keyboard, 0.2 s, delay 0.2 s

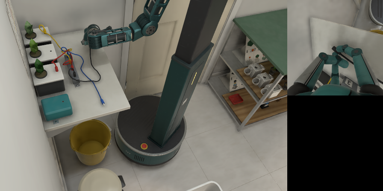R -172 1020 1131, -21 86 47, 1 48 -88, 18, tips 0 27 115, 11 7 151, -11 6 151. Base. Camera 1060, 9 79 61, 99 -12 0

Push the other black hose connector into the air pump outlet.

> d15 r12 s18 k9 e1 j10 x15
